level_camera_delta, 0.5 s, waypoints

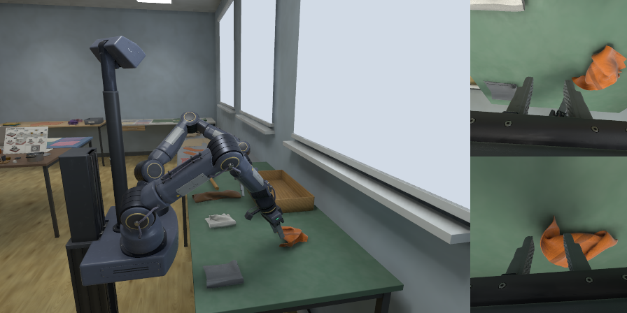R 182 608 1078, 37 92 15, -37 0 93, 40. L 63 511 1272, 10 88 -47, 98 0 19, 41. Base. Camera 688, 0 25 97, 100 0 0

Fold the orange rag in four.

R505543514501522496500 L470511530455499492500 B500500500
